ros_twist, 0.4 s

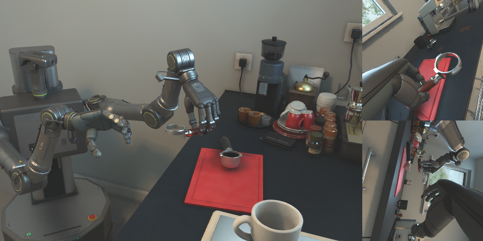R 796 156 127, 96 10 -26, -2 94 33, 78, tips 18 8 148, 25 103 149, 5 104 149, -15 104 145, -32 107 130. L 800 448 129, 12 3 -99, -98 -16 -12, 19, tips 19 -37 147, 24 -75 149, 5 -74 149, -15 -72 145, -32 -71 130. Camera 1728 -57 657, -82 39 -43, 42 91 2

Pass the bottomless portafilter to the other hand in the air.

right_twist: {linear: {x: 0.032, y: 0.048, z: -0.039}, angular: {x: -0.27, y: -0.42, z: 0.42}}
right_gripper: {position: 0.078}
right_thumb: {thumb_x: 0.000, thumb_y: 0.000, thumb_z: 0.000}
right_index: {index_x: 0.000, index_y: 0.000, index_z: 0.000}
right_middle: {middle_x: 0.000, middle_y: 0.000, middle_z: 0.000}
right_ring: {ring_x: 0.000, ring_y: 0.000, ring_z: 0.000}
right_little: {little_x: 0.000, little_y: 0.000, little_z: 0.000}
left_twist: {linear: {x: 0.067, y: -0.191, z: -0.064}, angular: {x: 0.09, y: 0.15, z: 0.13}}
left_gripper: {position: 0.004}
left_thumb: {thumb_x: -0.002, thumb_y: 0.001, thumb_z: 0.000}
left_index: {index_x: 0.000, index_y: 0.000, index_z: 0.000}
left_middle: {middle_x: 0.000, middle_y: 0.000, middle_z: 0.000}
left_ring: {ring_x: -0.001, ring_y: 0.002, ring_z: -0.003}
left_little: {little_x: 0.000, little_y: 0.000, little_z: 0.000}
